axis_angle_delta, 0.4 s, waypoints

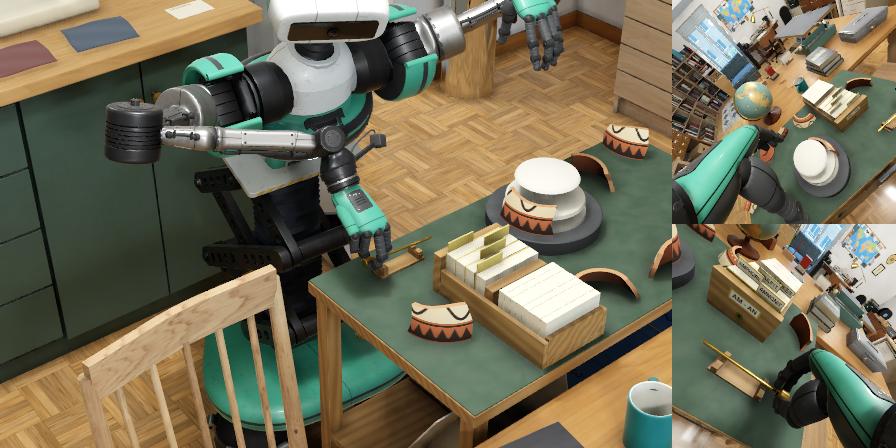R 488 -118 47, 0 -1 -100, 100 8 0, 10, tips 15 34 123, 24 58 125, 6 61 125, -10 42 57, -22 41 52. L 427 252 323, 0 0 -100, -100 8 0, 96, tips 15 12 123, 21 -106 124, 4 -106 125, -13 -107 122, -28 -104 102. Base. Camera 1819 -1005 1235, -70 43 -57, 53 85 -2

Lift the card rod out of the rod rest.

right position: 0.0 0.0 2.5; rotation: -0.69 0.73 0.00 0.1; gripper: 0.0; thumb: 0.2 1.7 -0.6; index: -0.2 -0.8 -0.3; middle: 0.0 -0.9 -0.4; ring: -0.1 0.1 -0.1; little: 0.0 0.1 -0.1
left position: 0.0 0.0 0.0
base: 0.0 0.0 0.0
